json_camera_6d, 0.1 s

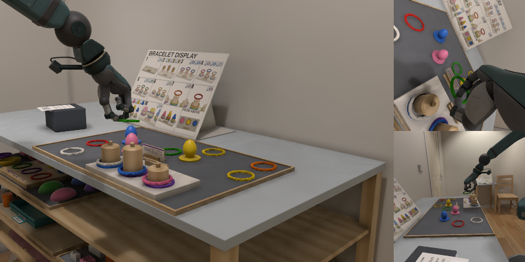R -181 -20 1012, 16 99 -1, 55 -8 83, 0, tips 17 36 106, 19 53 108, 7 44 65. Base. Camera 1135, 0 -97 -23
{"arm": {"position": [-0.181, -0.020, 1.012], "rotation": [-0.821, 0.136, 0.554, 0.548, -0.081, 0.832], "gripper": 0.000, "thumb": [0.017, 0.036, 0.106], "index": [0.019, 0.053, 0.108], "middle": [0.007, 0.044, 0.065]}, "base": [0.000, 0.000, 0.000]}

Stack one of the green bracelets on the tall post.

{"arm": {"position": [-0.168, -0.011, 0.962], "rotation": [-0.767, 0.118, 0.631, 0.631, -0.047, 0.775], "gripper": 0.000, "thumb": [0.018, 0.040, 0.104], "index": [0.020, 0.049, 0.106], "middle": [0.006, 0.045, 0.066]}, "base": [0.000, 0.000, 0.000]}
